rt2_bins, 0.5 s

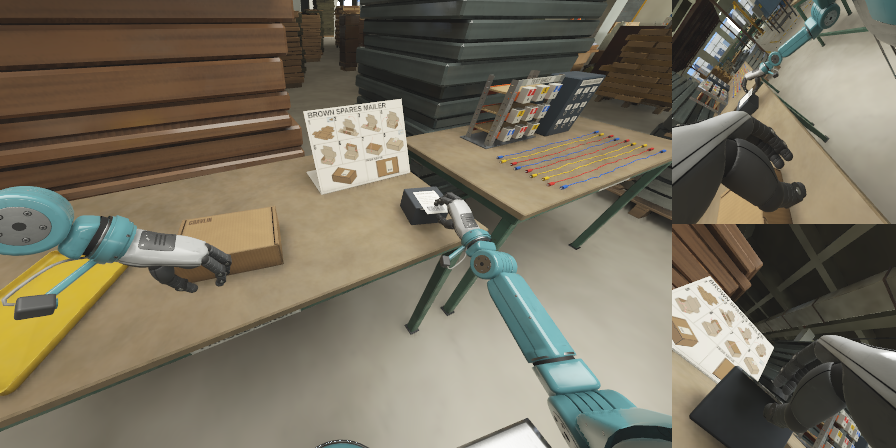R 595 -460 900, 84 -12 -53, 53 -7 85, 23, tips 15 28 124, 21 66 126, 4 66 126. L 448 149 972, 9 -4 -100, -10 99 -5, 30, tips 15 -24 124, 21 -69 125, 4 -70 125. Base. Head -15 42. Camera 165 -22 1326, 71 -19 -67, -26 -97 0

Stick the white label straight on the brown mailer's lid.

0 129 129 128 128 128 128 227 128 133 128 128 121 128 128 122 128 128 128 128 128 128 128 173 128 128 128 128 128 128 128 128 128 128 128 128 128 128
